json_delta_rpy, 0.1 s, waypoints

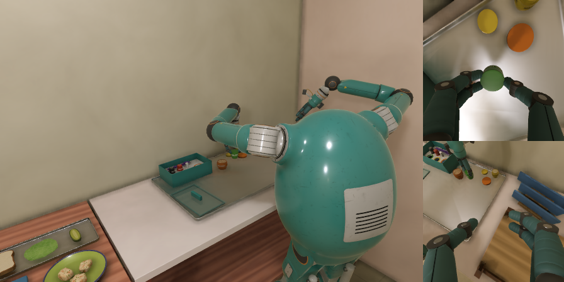R 476 -192 256, 41 49 -77, 76 -65 0, 53, tips 0 -36 145, 12 34 147, -12 35 147. L 585 141 81, 1 0 -100, -18 -98 0, 33, tips 0 25 145, 12 -25 146, -12 -25 146. Base. Camera -783 638 689, 90 -24 -35, -28 -96 -6

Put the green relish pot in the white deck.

{"right": {"position": {"x": 1.1, "y": 0.1, "z": -1.1}, "rotation": {"roll": -0.3, "pitch": 0.0, "yaw": 0.0}, "thumb": {"thumb_x": 0.0, "thumb_y": 0.7, "thumb_z": -0.1}, "index": {"index_x": 0.0, "index_y": -0.3, "index_z": -0.4}, "middle": {"middle_x": 0.0, "middle_y": -0.6, "middle_z": -0.1}}, "left": {"position": {"x": -6.8, "y": 12.4, "z": 40.0}, "rotation": {"roll": 0.5, "pitch": 0.0, "yaw": 0.0}, "grip": 0.15, "thumb": {"thumb_x": 0.0, "thumb_y": -17.6, "thumb_z": -5.8}, "index": {"index_x": 0.0, "index_y": 15.0, "index_z": -4.0}, "middle": {"middle_x": 0.0, "middle_y": 15.0, "middle_z": -4.0}}}
